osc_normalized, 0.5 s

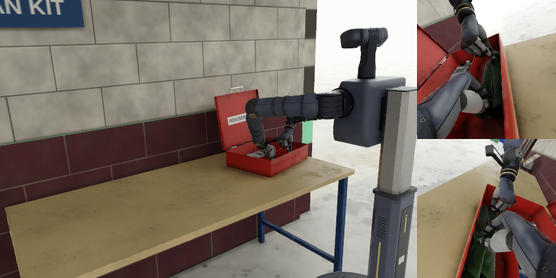R 572 -103 90, -27 -1 -96, -4 100 0, 0, tips 16 40 125, 22 55 126, 7 45 63, -10 43 56, -22 42 51. L 562 32 51, -10 -24 -97, -54 83 -15, 0, tips 16 -39 126, 16 -52 126, 7 -45 63, -10 -42 56, -22 -42 51. Base. Camera -775 1375 697, 80 -54 -25, -56 -82 -4

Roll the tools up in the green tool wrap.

[0.020, 0.001, 0.045, -0.003, -0.038, -0.040, 0.99, 0.000, 0.000, 0.000, 0.000, 0.000, 0.000, 0.000, 0.000, 0.000, 0.000, 0.000, 0.000, 0.000, 0.000, 0.000, 0.000, 0.000, 0.000, 0.000, 0.000, 0.000, 1.00, 0.000, 0.000, 0.000, 0.000, 0.000, 0.000, 0.000, 0.000, 0.000, 0.000, 0.000, 0.000, 0.000, 0.000, 0.000, 0.000, 0.000, 0.000]
